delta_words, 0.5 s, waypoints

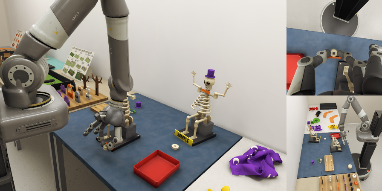R -134 543 786, -20 97 -16, -76 -5 65, 19, tips 0 -23 175, 30 111 168, 0 19 177, -30 111 168. Base. Camera 636, 2 37 93, 100 -5 0

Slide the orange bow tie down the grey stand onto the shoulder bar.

R right 3 up 77 away 6 cw 31 close 16t500514495i500490506m500479491r500498502 B500500500
